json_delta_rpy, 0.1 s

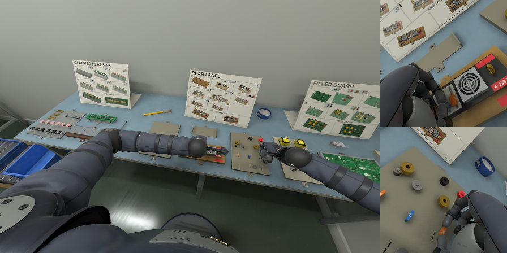R 498 -285 837, 0 0 -100, 100 6 0, 6, tips 18 32 107, 18 60 108, 7 44 65, -10 41 58, -22 41 52. L 473 22 840, 1 -1 -100, -100 -1 -1, 0, tips 18 -39 104, 19 -56 106, 7 -43 74, -10 -40 66, -21 -39 59. Base. Camera 124 15 1427, 64 13 -75, 19 -98 0

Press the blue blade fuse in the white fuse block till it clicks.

{"right": {"grip": 0.00}, "left": {"position": {"x": 0.2, "y": 0.3, "z": 5.9}, "thumb": {"thumb_x": 0.0, "thumb_y": -0.9, "thumb_z": -0.6}, "little": {"little_x": 0.5, "little_y": 0.0, "little_z": -1.0}}}
